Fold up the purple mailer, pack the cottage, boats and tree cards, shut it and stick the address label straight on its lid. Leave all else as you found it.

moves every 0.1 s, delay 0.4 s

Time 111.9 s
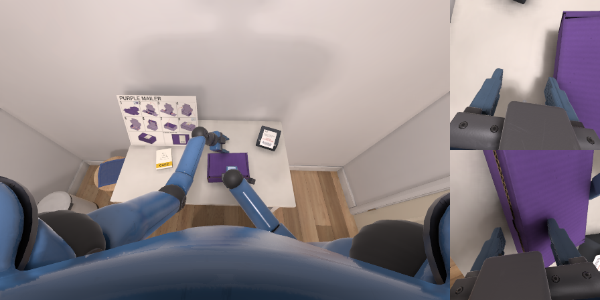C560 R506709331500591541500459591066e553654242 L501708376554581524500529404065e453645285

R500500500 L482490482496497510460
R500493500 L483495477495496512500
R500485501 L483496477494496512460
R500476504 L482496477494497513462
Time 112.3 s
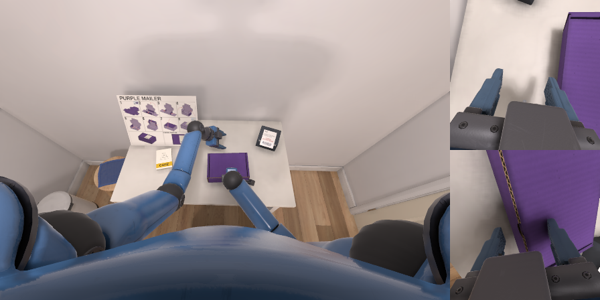C560 R506713331500591541500459591066e553654242 L495700378552582525500529404065e452645286

R500473507 L481495477495497513500
R499482505 L481495477495496513500
L483496478495496512500
L490497487497498507500
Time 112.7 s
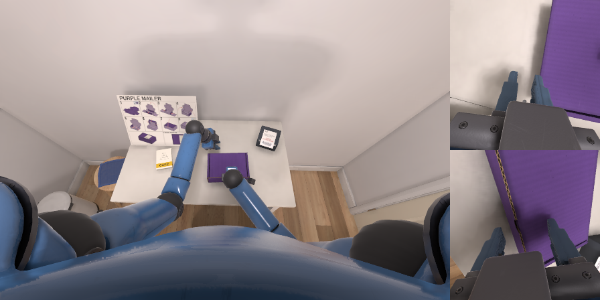C560 R506709331500591541500459591066e553654242 L488698368535591520501521402017e451648279

hold
hold
L501500500
R502499501
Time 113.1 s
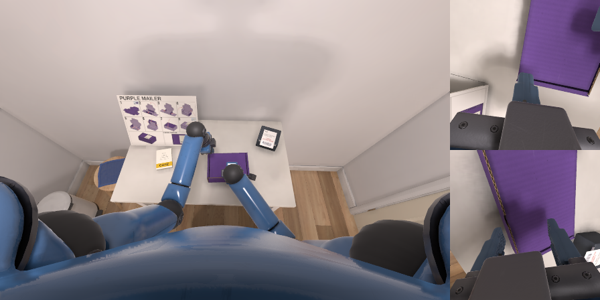C560 R506702333500591541500459591066e552654244 L480695359517597515503515401000e451650273

R511492505500503500500
R521486509500507500500
R525483511500508500500
R524484510500507500500
